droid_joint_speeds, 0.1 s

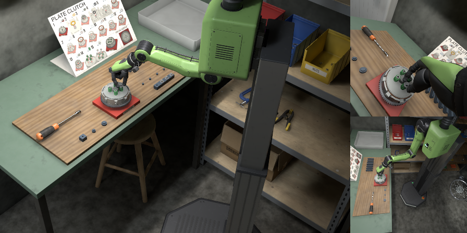R joints 1 5 102 -67 9, 495 -197 976, 0 0 -100, 99 -13 0, 0, tips 4 38 125, 27 56 125, 6 45 74, -10 42 66. Torso joints 928. Base. Camera -66 1321 2317, 15 -71 -69, -97 -24 4

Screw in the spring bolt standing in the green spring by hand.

[0.01, 0.00, -0.01, 0.00, 0.00, 1.00, 0.012, -0.012, 0.002, -0.010, -0.001, 0.001, 0.000, 0.005, 0.011, 0.000, 0.000, 0.000, 0.000, 0.000, 0.000, 0.00]
